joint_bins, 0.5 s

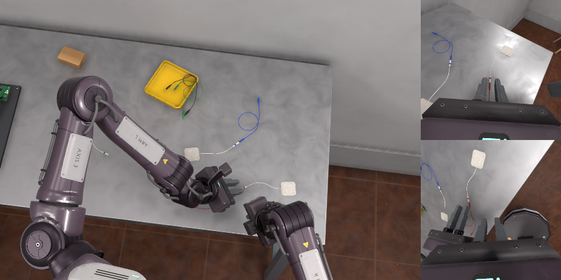R joints 81 23 -80 93 -78 -6 -7, 489 27 91, 8 30 -95, -24 -92 -31, 16. L joints -66 143 34 120 -16 -37 -44, 531 129 45, 67 -20 -71, -28 -96 0, 16. Torso joints 672. Camera 62 -177 1634, 29 26 -92, 74 -67 4

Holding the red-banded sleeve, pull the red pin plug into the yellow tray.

137 127 136 130 117 136 134 38 144 122 133 137 110 136 138 38 105
